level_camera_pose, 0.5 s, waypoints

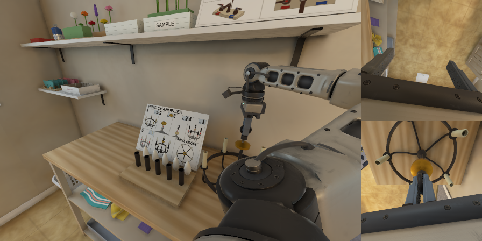R 242 255 476, 1 100 0, 26 0 97, 7. L -347 59 17, 0 100 0, -47 0 -88, 110. Base. Head -62 24. Camera 1387, 0 41 91, 100 0 0
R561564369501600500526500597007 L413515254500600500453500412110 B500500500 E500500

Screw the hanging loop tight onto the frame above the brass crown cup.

R561567369501600500526500597000
